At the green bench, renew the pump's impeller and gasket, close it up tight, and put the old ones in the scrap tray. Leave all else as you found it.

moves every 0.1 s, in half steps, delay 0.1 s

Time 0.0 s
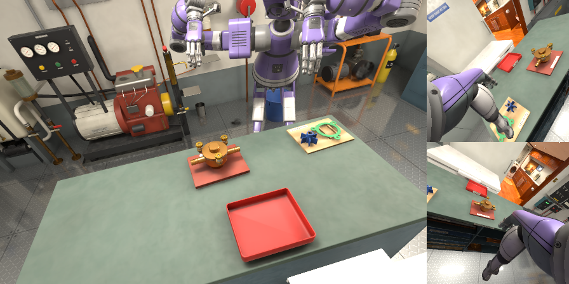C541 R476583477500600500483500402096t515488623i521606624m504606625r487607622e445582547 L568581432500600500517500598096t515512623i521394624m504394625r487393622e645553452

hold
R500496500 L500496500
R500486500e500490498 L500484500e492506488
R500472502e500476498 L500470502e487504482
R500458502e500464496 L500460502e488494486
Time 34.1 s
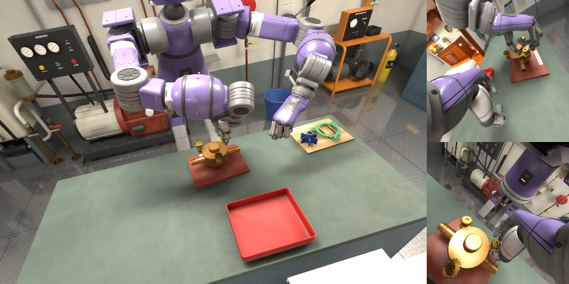C541 R494623395499600500468500595028t515525624i524569625m506568625r490540566e435563381 L542621387500600500575500566016t517475606i517432607m506456575r490460566e581569472

R498500500500614498500
R500500502500614498500
R500502502500610498500
R500500500500606498500
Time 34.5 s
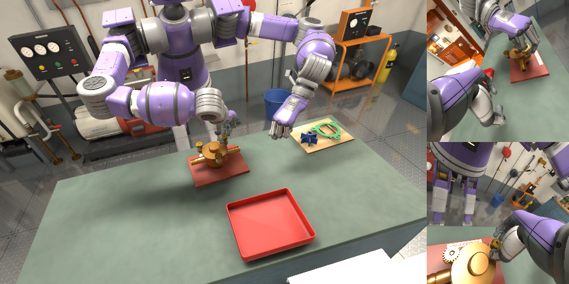C541 R494623395499600499557501582028t515525624i524569625m506568625r490540566e409563377 L542621387500600500575500566016t517475606i517432607m506456575r490460566e581569472

R498498502500566498500
R498498504500524498500
hold
hold
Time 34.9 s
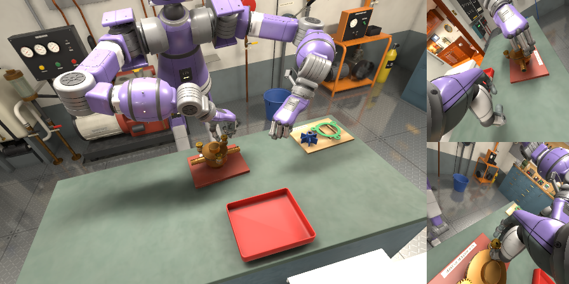C541 R494623395499600500585500553028t515525624i524569625m506568625r490540566e403560378 L542621387500600500575500566016t517475606i517432607m506456575r490460566e581569472

R500500500500498500500t500502500i500498500m500498500
Rt500504500i500496500m500496500
R500500500500498500500i500496500m500496500
Rt500503500i500496500m500495500
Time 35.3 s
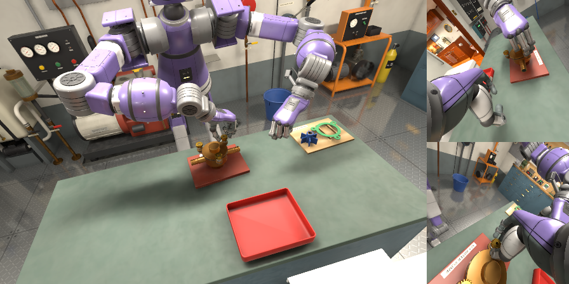C541 R494623395500600500585500553023t515528624i524566625m506566625r490540566e403560378 L542621387500600500575500566016t517475606i517432607m506456575r490460566e581569472

R500500500500498500500t500503500i500496500m500495500
Rt500503500i500496500m501500500
R500502500500498500500t500499500i500495500
R500502500500490500500t500503499i500499500m500497499
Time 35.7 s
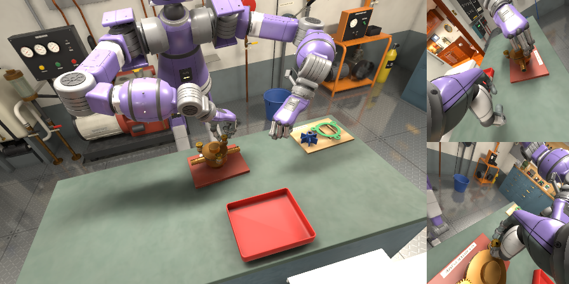C541 R494623395500600500584500555019t515529624i524562626m507564625r490540566e403561378 L542621387500600500575500566016t517475606i517432607m506456575r490460566e581569472

R500502500500456500500t501511497i499496498m499492497r500500498
R500500500500416500500t501516496i498494498m499491497r500500497
R500500500500392500500t501515496i498493498
R500500500500388500500t500516495i499492498m500491497r500500497
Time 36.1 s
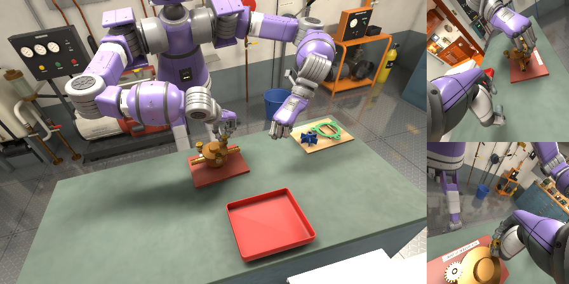C541 R494623395500600500555500584016t516531624i523562625m506563625r490540564e409563377 L542621387500600500575500566016t517475606i517432607m506456575r490460566e581569472

R500500500500388500500t500518494i499491497m500490496r500500497
R500500500498386500500t500519494
R500500500498388500500t500520493r500501497
R500500500498384502500
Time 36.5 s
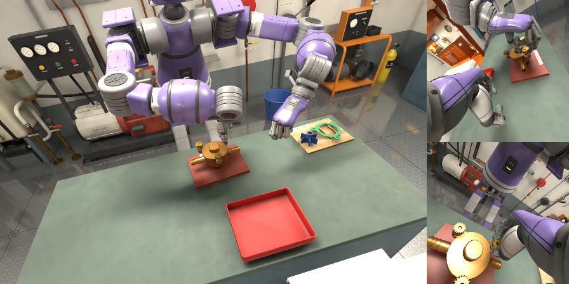C541 R494623395501600500477500597016t516531624i524561625m506562625r490540560e430565379 L542621387500600500575500566016t517475606i517432607m506456575r490460566e581569471

R500500500498386502500
R500500502498386502500r500501497
R500500502498388500500
R500500502498384500500
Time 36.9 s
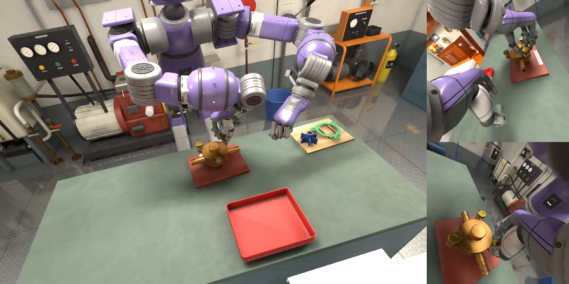C541 R494623395500600500413500549016t516530624i524561625m506562625r490542557e446562384 L542621387500600500575500566016t517475606i517432607m506456575r490460566e581569471

R498500502498384500500e516488507
R498500502498386500500
R498500500498386500500e490492494
R498500500498386500500e476502487
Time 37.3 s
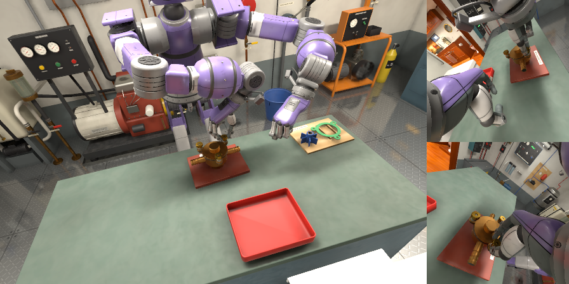C541 R494623395500600500409501458016t517530624i524561625m506561625r490542556e450558386 L542621387500600500575500566016t517475606i517432607m506456575r490460566e581569472

R498500500500388500500e463504481
R498500500500386500500e453492478
R498500500500384498500t498520493r500501500
R498500500500384498500
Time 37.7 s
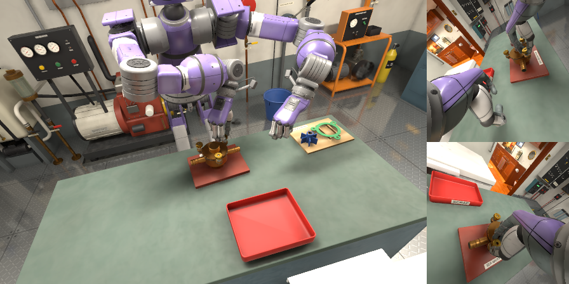C541 R495623395500600501469501405016t517531624i524561625m506562625r490542556e441556382 L542621387500600500575500566016t517475606i517432607m506456575r490460566e581569472

R496500500500386498500
R496500500500386498500
R496500500500386498500
R498500500500386500500
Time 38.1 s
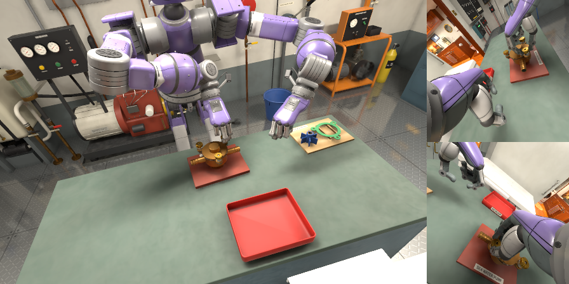C541 R495623396500600500549501413016t517531624i524561625m506562625r490543556e424547378 L542621387500600500575500566016t517475606i517432607m506456575r490460566e581569472

R498500500500386500500
R496500498502392498500
R496500498502428496500
R498500498t497519493
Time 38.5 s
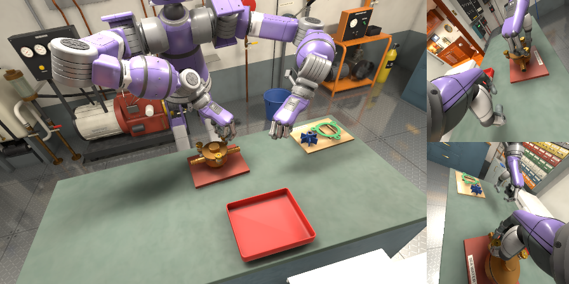C541 R494623396499600500593501462016t517531624i524561625m506562625r490543556e411541378 L542621387500600500575500566016t517475606i517432607m506456575r490460566e581569472

hold
hold
R498500498500498500500t499511497i499495498m500495498
Rt500501500i500499500m500499500
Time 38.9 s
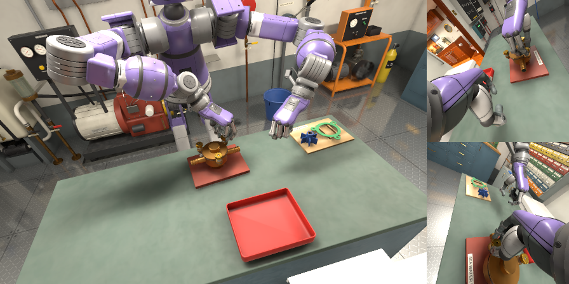C541 R494623396500600500595500468016t516531624i524561625m506562625r490543556e409539378 L542621387500600500575500566016t517475606i517432607m506456575r490460566e581569472

Rt500499500i500501500m500501500
R500500498502508500500t500498500i500501500m500501500
R500500500502546500500t500498500i500502500m500502500e520522497
R500500502500588500500t500498500i500502500m500502500
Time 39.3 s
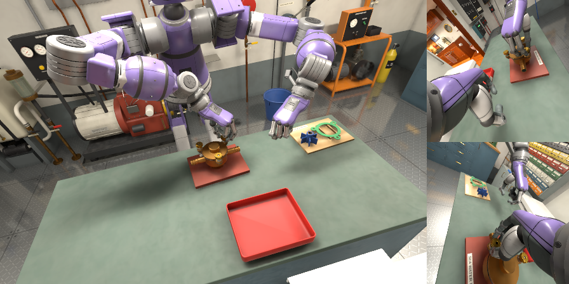C541 R494623395499600500593501463020t517528624i524564625m506564625r490543556e409539378 L542621387500600500575500566016t517475606i517432607m506456575r490460566e581569472

R500498502500612498500t500497500i500504500m500504500e574546497
R500498500498614498500t500498500i499504500
R500498500498616500500r500499501
R500500502500616500500t499499500m500501500r500499505
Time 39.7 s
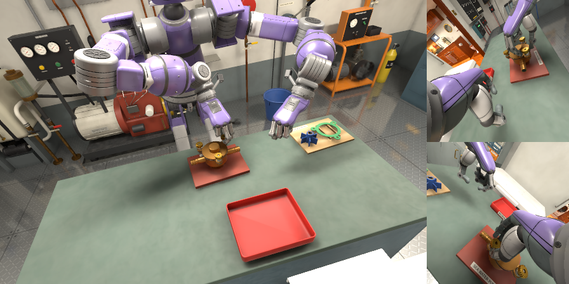C541 R494623395500600501529501404027t516526624i524568626m506568625r490543556e428550378 L542621387500600500575500566016t517475606i517432607m506456575r490460566e581569471

R502500502500612500500r500497506e591524525
R500500502498612500500r500498507e585502529
R502498500498612500500r500499505e563532526
R502500500500612500500e545546522
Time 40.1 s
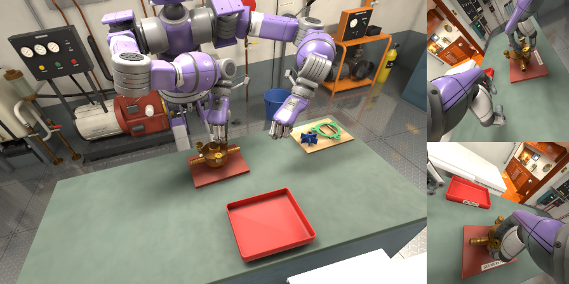C541 R494622395501600500459501409028t516525624i523569626m506568625r490540563e441553382 L542620387500600500575500566016t517475606i517432607m506456575r490460566e581569471

R498504500500614502500r500500502e541526521
R500500500498612500500e529502515
R500500500500610500500e516508509
R500498500500610500500
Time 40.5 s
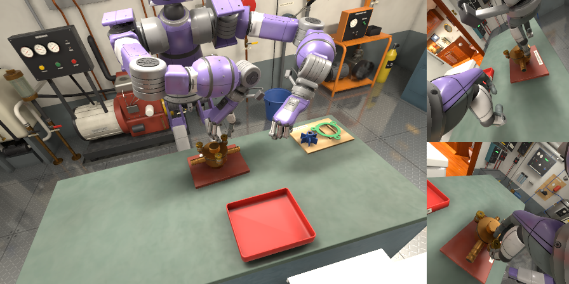C541 R494623395501600500405501470028t516525624i523569626m506568625r490540566e449559386 L542621387500600500575500566016t517475606i517432607m506456575r490460566e581569471

R500500500500612500500e490516496
R500502500500612500500
R500500498500612500500e465508483
R500500500500614500500e451494478
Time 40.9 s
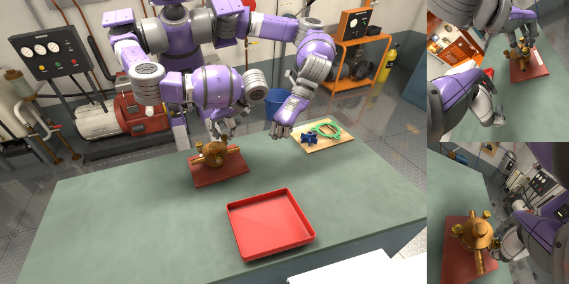C541 R494623396500600500413500550028t516525624i523569626m506568625r490540566e448563386 L542621387500600500575500566016t517475606i517432607m506456575r490460566e581569472

R500500500498610500500
R498500500500612500500
R498500500500614498500
R498500498500614498500e393518480
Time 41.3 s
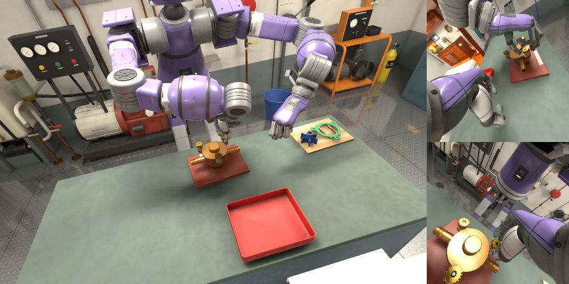C541 R494623395499600499488501599028t516525624i523569626m506568625r490540566e430564379 L542621387500600500575500566016t517475606i517432607m506456575r490460566e581569472

R498500500500612498500
R498502500500614498500
R500500502500612498500
R500500502500604498500e424466499
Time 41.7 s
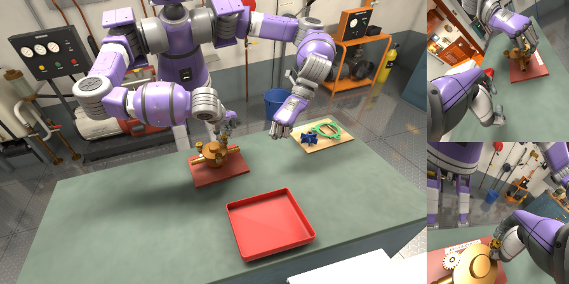C541 R494623395499600500557501582028t516525624i523569626m506568625r490540566e414565378 L542621387500600500575500566016t517475606i517432607m506456575r490460566e581569472

R500498502500566498500
R500498502500524498500
R500500502
hold
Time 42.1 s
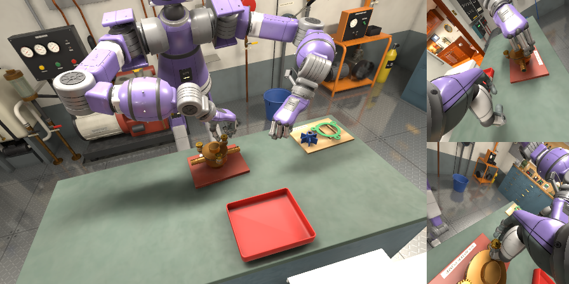C541 R494623395499600500585500553028t516525624i523569626m506568625r490540566e404560378 L542621387500600500575500566016t517475606i517432607m506456575r490460566e581569472

Rt499502500i500497500m500497500
Rt499504500i500494500m500495500
Rt500504500m500495500
Rt500504500i500494500m500495500
R500502500500498500500t500499500i500494500m500494500
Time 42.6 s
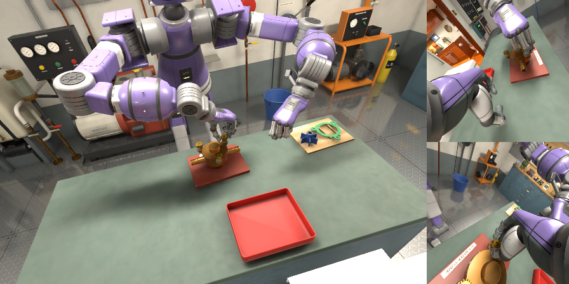C541 R494623395500600500584500554020t515528624i523564626m506564626r490540566e403560378 L542621387500600500575500566016t517475606i517432607m506456575r490460566e581569472

Rt500503499i500498499m500498499
Rt501511497i499495498m500495497r500500498
R498502498500498500500t502520494i499492497m499493496r500500497
R498500500500490500500t502522493i499490497m499491496
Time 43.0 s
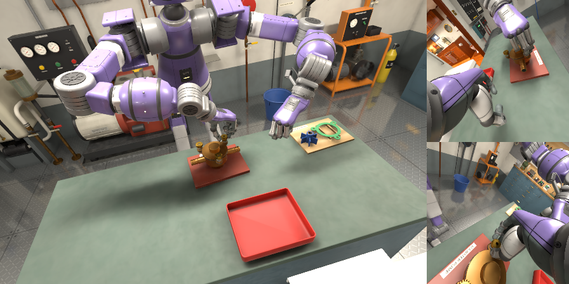C541 R494623396500600500584500554018t515528624i524562625m506562625r490540566e404560378 L542621387500600500575500566016t517475606i517432607m506456575r490460566e581569472

R500500500500456502500m499490496r500500497
R500500500500416502500i498488496m500490496r500500497
R500500500500394500500
R500500500500390498500r500501497
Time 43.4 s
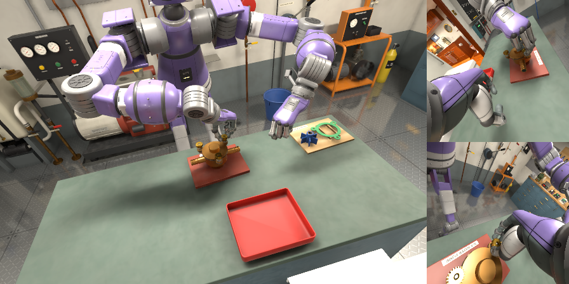C541 R494623395499600500562501578015t516531624i525562626m505562625r490540562e410563377 L542621387500600500575500566016t517475606i517432607m506456575r490460566e581569472

R500500500500388500500
R500500502500388500500
R500500502498384500500t500519494r500501497
R498500500498386500500
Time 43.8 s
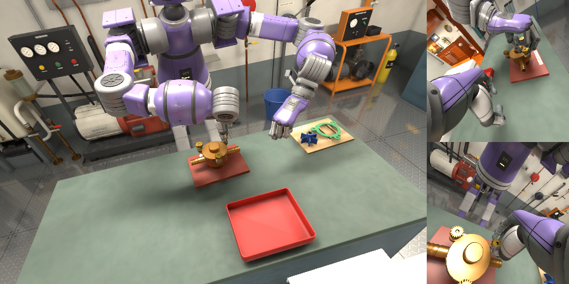C541 R494623395501600500486500599015t516531624i524561625m506561625r490541559e430564379 L542621387500600500575500566016t517475606i517432608m506456575r490460566e581569472

R498500500498388502500
R498500500498388502500
R500500500498388500500
R498500500498386500500
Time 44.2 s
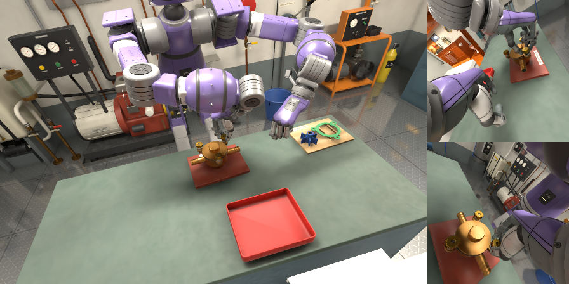C541 R494623395500600501412500548015t517530624i524561625m506561625r490542556e449561385 L542621387500600500575500566016t517475606i517432607m506456575r490460566e581569472

R498500500498388500500e514488508
R498500500498386500500t499520493i498490496m500493497r500501500
R498500500498386500500e490492494
R498500500498386498500e476502487
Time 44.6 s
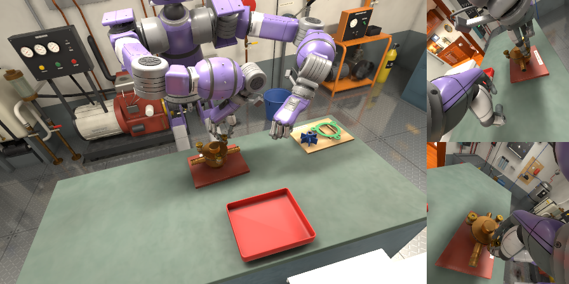C541 R494623395500600501402500478015t517530624i524561625m506560625r490542556e451558386 L542621387500600500575500566016t517475606i517432607m506456575r490460566e581569472

R498500500500386498500e461504481
R498500498500386500500e449494476
R498500498500386500500
R498500500500384498500
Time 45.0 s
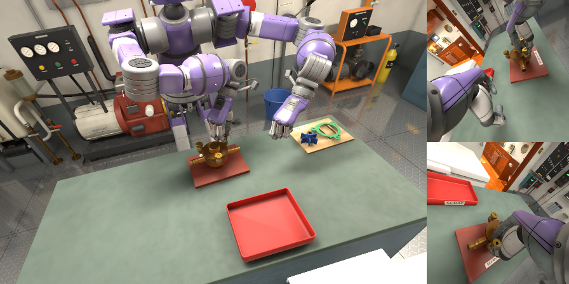C541 R494623395500600501459501409015t516531624i525561625m506561625r490543556e441556382 L542621387500600500575500566016t517475606i517432607m506456575r490460566e581569472

R498500500500386498500t498520493
R498500500500386498500
R498500500500386498500
R498500500502386498500
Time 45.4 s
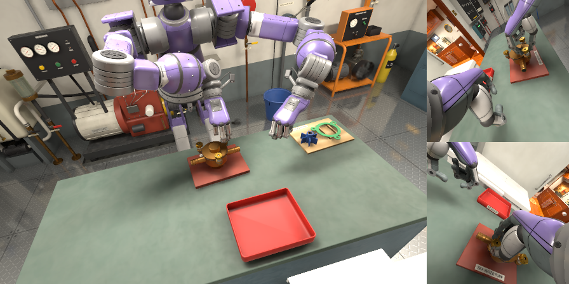C541 R494623395499600500530501405015t515531624i525561625m506561625r490543556e429549378 L542621387500600500575500566016t517475606i517432607m506456575r490460566e581569472

R498500500502386500500
R498500500502392498500e428452504
R498498500502426498500
R498494500502468498500
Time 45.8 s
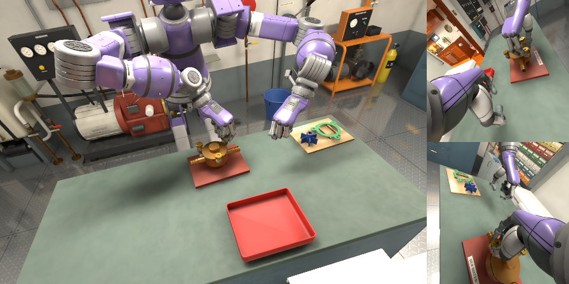C541 R494623395499600500593501462015t514531624i525561625m506561625r490543556e410538378 L542621387500600500575500566016t517475606i517432607m506456575r490460566e581569472

R500492500
R498492500
R498492500
R500496500500500498500t502519494i497489496m501491496
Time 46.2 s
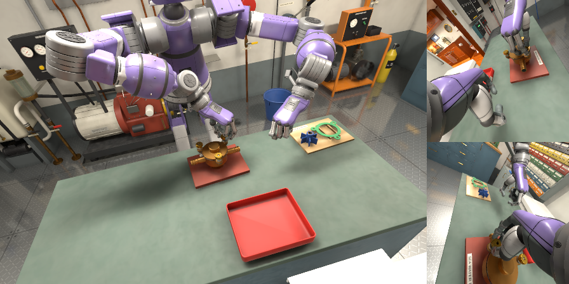C541 R494622395499600500595501468015t514531624i525561625m506562625r490543556e410537378 L542621387500600500575500566016t517475606i517432607m506456575r490460566e581569472

hold
hold
hold
hold
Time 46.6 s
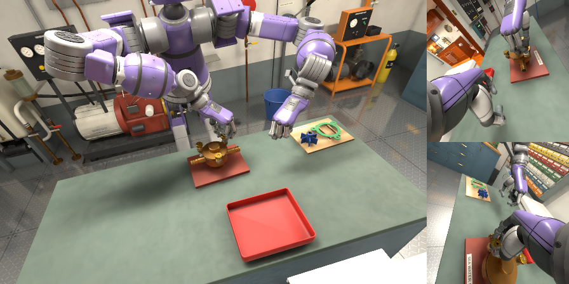C541 R494621395500600500595500468016t514531624i524561625m507562625r490543556e409537378 L542621387500600500575500566016t517475606i517432607m506456575r490460566e581569472

hold
R498494500
R498488500
R496480496t503520493
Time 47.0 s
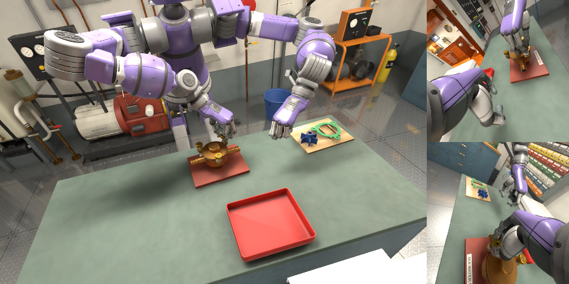C541 R494620395500600500595500468016t514531624i524561625m507562625r490543556e409536379 L542621387500600500575500566016t517475606i517432607m506456575r490460566e581569472

R490474490500502500500
R473474475500508500500 L500498500
R457480459500514500500 L500494500
R436488442500518500500 L494486500500496500500
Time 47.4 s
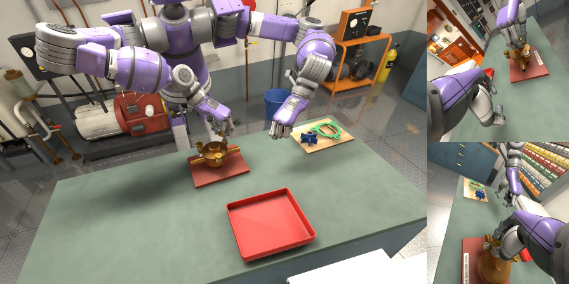C541 R490616392500600500594500465015t514531624i524561625m507562625r490543556e402532380 L542620387500600500575500566016t517475606i517432607m506456575r490460566e581569472

R424494429500522500500 L488480502500490500500
R415498423500524500500e401520523 L478478503500482500500
R417500425500524500500e401534527 L472482505500474500500
R415502421500524502500t504520493e411532531 L464490507500468500500e502492506
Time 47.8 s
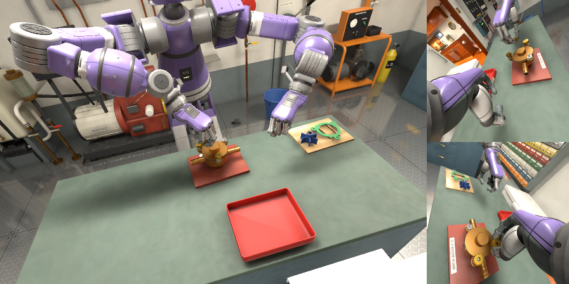C541 R474614377500600500587500450015t514531624i524561625m507562625r490543556e382535385 L539616387500600500568500573016t517475606i517432607m506456575r490460566e582567473

R417500423500524502500e421534533 L460498507500466500500
R419498423500524500500e433524532 L460498507500464500500
R422510429500522500500e445526532 L458504509502462500500
R432524436500520500500e459532525 L458500507500462500500
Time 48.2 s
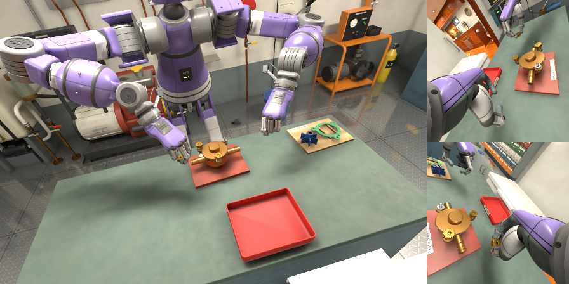C541 R456615361500600501577500436015t517531624i525561625m507561625r490543556e367541393 L531616389500600500547500588016t517475606i517432608m506456575r490460566e582567473

R448546454500514502500 L458500507500462500500
R469572471500508502500 L458500507500462500500
R488596486500504500500 L460502507500462500500
R498600496 L460500505500462500500
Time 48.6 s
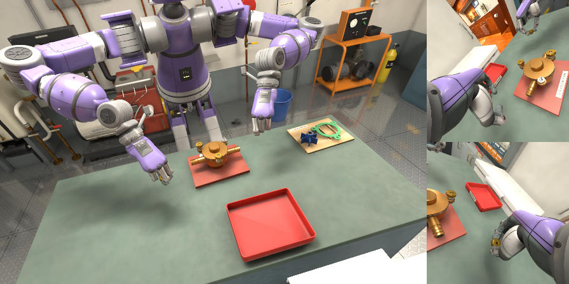C541 R447624352500600501571501429015t517531624i525561625m507561625r490543556e365547394 L523616391500600500525500597016t517475606i517432608m506456575r490460566e580570469

R500594500t500519493i497488496m499492497 L458500505500462500500
R500574502498500500500 L458500507500462500500
R500552502 L458500507500462500500
R500530500 L458500507500462500500
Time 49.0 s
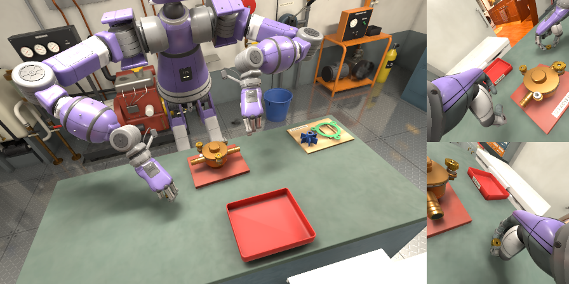C541 R446645352500600501570501429015t516531624i524562625m506562625r490543556e368559391 L513616392500600500494500600016t517475606i517432608m506456575r490460566e574578456

R500514500 L458500507500462500500e458532429
R502504500e502496496 L460500507500462500500
L460500507502464500500
R500500500 L458500507502464500500e444510428
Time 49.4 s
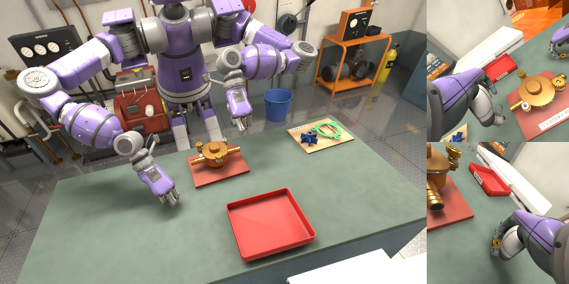C541 R446647352500600500570500429015t516531624i524562625m506562625r490543556e369559390 L505616394499600499466500594016t517475606i517432608m506456575r490460566e564585442

L460504507500466500500e457458421
L466508505500470498500e467434425
L476514505500476498500e472440443
L486516502502484500500e481466467
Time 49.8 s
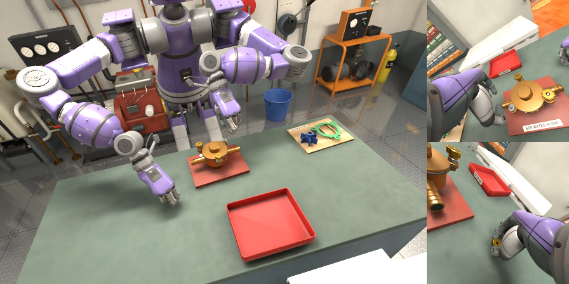C541 R446648352500600500570500429015t516531624i524562625m506562625r490543556e369559390 L497617395500600499445501584016t517475606i517432608m506456575r490460566e556576427

L492514502502492500500e489484482
Le496496494
L498502498
hold
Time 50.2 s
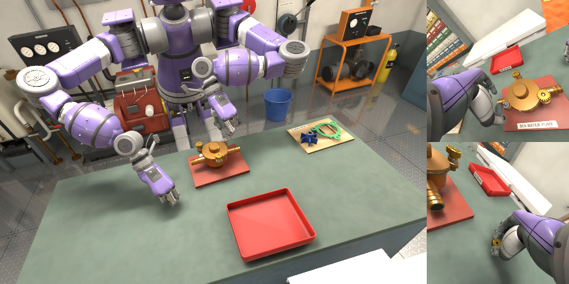C541 R446647352500600500570500429015t516531624i524562625m506562625r490543556e369559390 L495619396500600500441500581016t517475606i517432608m506456575r490460566e554574425

Rt499518494i497487496
hold
hold
hold
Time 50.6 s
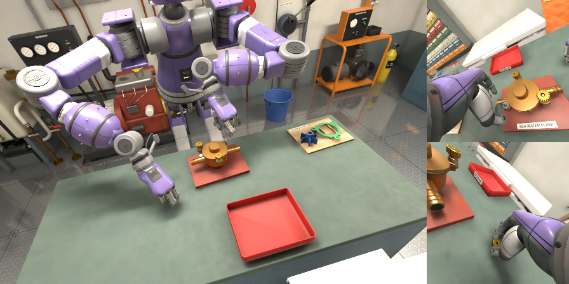C541 R446647352500600500570500429015t515531624i524561626m506562625r490543556e369559390 L495619395500600500441500581016t517475606i517432608m506456575r490460566e554574425

Rt500510497i499494498m500495498 L500506502e502494498
Rt501500500i500501500m500499500 L500512502e502490498
R500500500t501499500m500501500 L500522502500498500500e502488496
R500496500t500499500i500502500m500502500 L500532500e500486494
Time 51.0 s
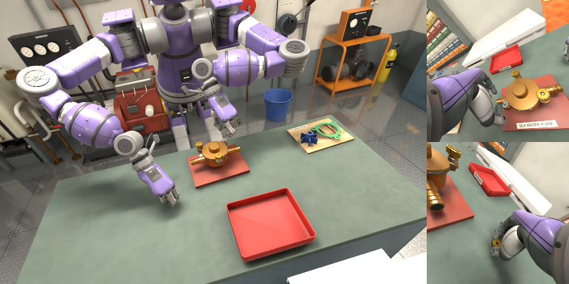C541 R446647352500600500570500429017t515530624i524562626m506562625r490543556e369559390 L495621396500600500441500581016t517475606i517432608m506456575r490460566e555573425

R500474500t500499500i500502500m500503500 L500536500e498486492
R500452500t500498500i500502500m500503500 L500534500e498486492
R500446500t500495500i500505500m500505500r500499504 L500528500e498488494
R500458500t500496500r500498506 L500520500e498492496
